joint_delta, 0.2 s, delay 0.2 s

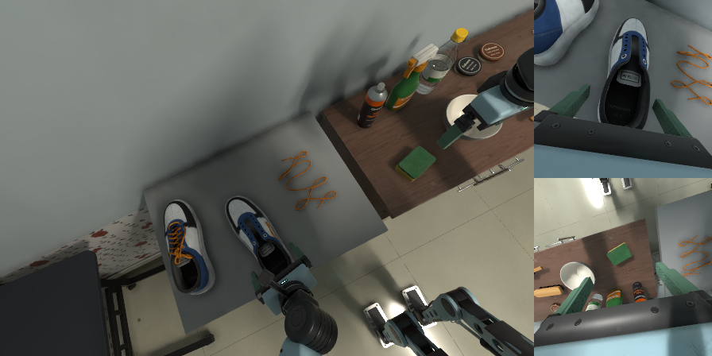R joints 118 14 -78 81 -87 104 -112, 520 -38 261, 0 0 -100, 0 100 0, 110. L joints 76 88 -77 128 -147 54 75, 455 434 74, 63 13 -76, 22 -97 1, 110. Torso joints 440. Base. Camera 420 387 744, 35 -3 -94, -39 -92 -11

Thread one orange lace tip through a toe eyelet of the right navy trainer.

L546533562536615551432500
